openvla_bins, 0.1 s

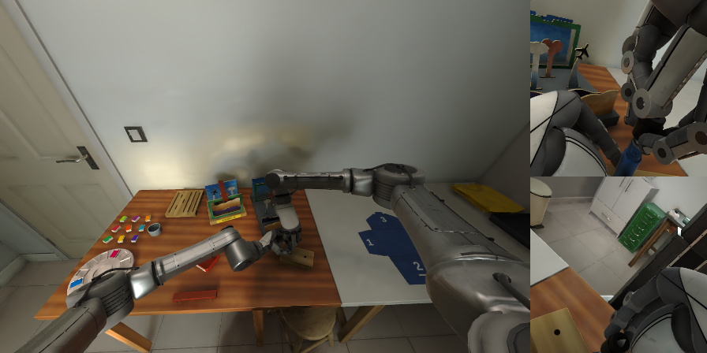R 99 235 675, 2 82 57, 25 55 -80, 13, tips 16 37 133, 26 68 135, 7 66 135, -11 47 60. L 96 289 712, 79 53 32, -6 59 -81, 3, tips 17 -37 133, 17 -65 134, 7 -48 68, -12 -47 60. Base. Camera 726, 0 -81 -59

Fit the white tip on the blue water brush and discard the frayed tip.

128 130 129 128 128 128 0 128 128 128 128 128 128 128 128 128 128 128 128 128 128 128 128 128 128 0 128 128 128 128 128 128 128 128 128 128 128 128 128 128 128
